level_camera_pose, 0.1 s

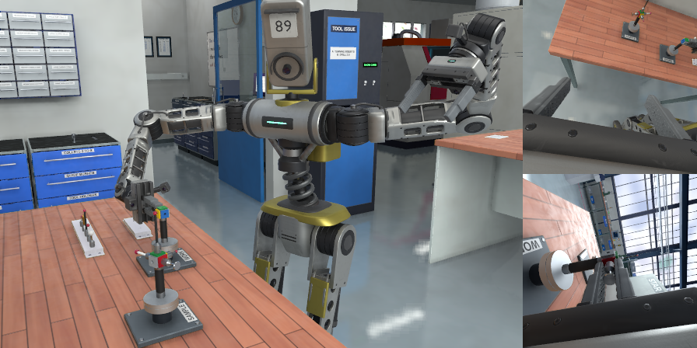R -269 350 1090, 59 0 -81, 1 -100 1, 15. L 330 87 905, -62 74 -27, -46 -6 89, 110. Base. Camera 486, 0 23 97, 100 1 0
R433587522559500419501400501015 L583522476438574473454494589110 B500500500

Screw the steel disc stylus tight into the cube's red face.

R433587522559500419463411473010
